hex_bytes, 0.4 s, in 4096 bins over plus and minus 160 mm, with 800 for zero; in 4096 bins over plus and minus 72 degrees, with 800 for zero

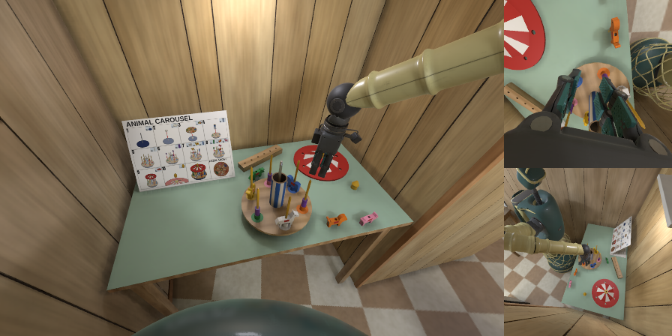R 224 454 496, -5 100 2, -36 0 -93, 36. Base. Head 3 43. Camera 674, 0 68 73, 100 0 0

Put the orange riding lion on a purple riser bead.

C1B98BAE67A9697628AE8800800800800800
